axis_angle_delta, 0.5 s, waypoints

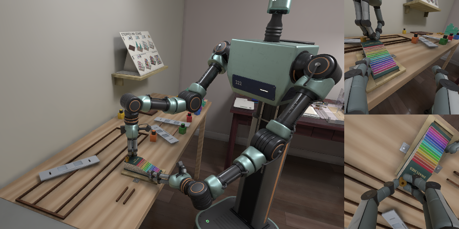R 619 -194 70, 0 0 -100, 34 94 0, 5, tips 0 -12 145, 12 11 146, -12 10 147. L 525 -53 33, -5 -98 -21, -100 5 0, 126, tips 0 75 145, 12 -74 147, -12 -74 147. Base. Camera 957 594 615, -52 -76 -39, -83 55 5

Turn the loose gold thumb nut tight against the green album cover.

right position: -0.2 0.2 0.0; rotation: 0.00 0.00 -1.00 65.3; gripper: 0.0; thumb: 0.0 1.0 -0.4; index: 0.0 -0.6 -0.2; middle: 0.0 -0.8 -0.3
left position: 0.0 0.0 0.0; thumb: 0.0 0.0 0.0; index: 0.0 0.1 0.0; middle: 0.0 0.0 0.0
base: 0.0 0.0 0.0
